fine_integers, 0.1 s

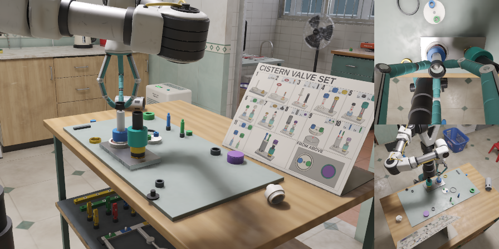R 384 -139 959, 0 0 -100, -61 -80 0, 27, tips 0 -18 199, 16 11 199, -19 11 199. Base. Camera -203 -1025 1240, 66 68 -31, 72 -69 3
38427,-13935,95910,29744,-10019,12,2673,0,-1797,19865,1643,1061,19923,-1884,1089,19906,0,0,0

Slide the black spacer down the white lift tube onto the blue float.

38526,-13945,95496,29745,-10020,13,1228,0,-693,19513,80,206,19413,-333,226,19347,-1,7,2
